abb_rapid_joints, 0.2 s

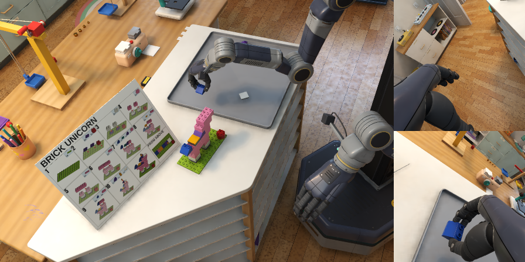R joints 14 26 3 92 -28 -90 40, 498 -413 103, 0 0 -100, 43 -90 0, 26, tips 15 27 124, 24 69 125, 6 69 125, -10 41 57, -22 41 51. L joints 46 52 -52 108 35 -98 26, 516 231 235, 0 0 -100, -100 0 0, 96, tips 15 12 123, 21 -106 124, 4 -106 125, -13 -107 122, -28 -104 102. Torso joints 573. Base. Camera 909 553 1139, -22 -59 -78, -86 49 -14
T_ROB_R: MoveAbsJ [14.2,25.9,3.3,91.7,-27.6,-90.0,40.1], vmax, fine, tool0;
T_ROB_R: g_MoveTo 26.3;
T_ROB_R: Set_thumb [15.1,27.3,123.8];
T_ROB_R: Set_index [24.2,68.6,125.4];
T_ROB_R: Set_middle [5.7,68.7,124.8];
T_ROB_R: Set_ring [-10.3,41.4,56.5];
T_ROB_R: Set_little [-21.7,40.9,51.4];
T_ROB_L: MoveAbsJ [45.9,52.3,-51.9,107.5,34.6,-98.2,26.1], vmax, fine, tool0;
T_ROB_L: g_MoveTo 96.0;
T_ROB_L: Set_thumb [15.1,12.0,123.1];
T_ROB_L: Set_index [21.1,-105.7,124.2];
T_ROB_L: Set_middle [4.0,-106.2,125.3];
T_ROB_L: Set_ring [-12.5,-106.9,121.5];
T_ROB_L: Set_little [-28.1,-104.4,102.2];
Set_torso [573.0];
Set_base [0.0,0.0,0.0];

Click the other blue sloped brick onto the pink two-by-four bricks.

T_ROB_R: MoveAbsJ [11.0,32.0,1.8,92.2,-29.6,-97.9,40.5], vmax, fine, tool0;
T_ROB_R: g_MoveTo 11.7;
T_ROB_R: Set_thumb [17.2,44.8,118.7];
T_ROB_R: Set_index [22.9,58.4,123.0];
T_ROB_R: Set_middle [6.2,59.7,121.8];
T_ROB_R: Set_ring [-10.4,42.5,55.9];
T_ROB_R: Set_little [-21.5,41.4,50.8];
